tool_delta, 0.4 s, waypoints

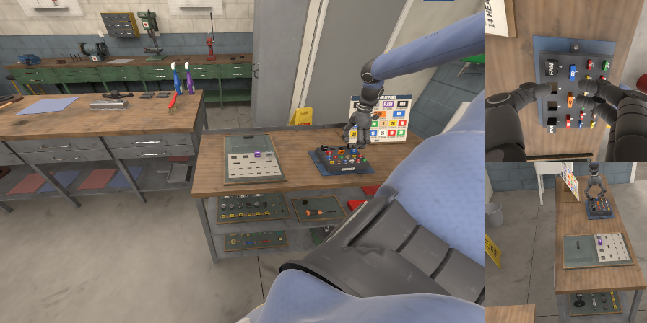R 553 517 738, 1 100 -7, 8 -7 -99, 41, tips 0 -36 166, 15 27 160, -15 27 160. Base. Head -37 40. Camera 611, 0 65 76, 100 1 0

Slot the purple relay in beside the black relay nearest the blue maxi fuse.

R335491495501499500493t500507493i500501500m500501500 B500500500 E501500
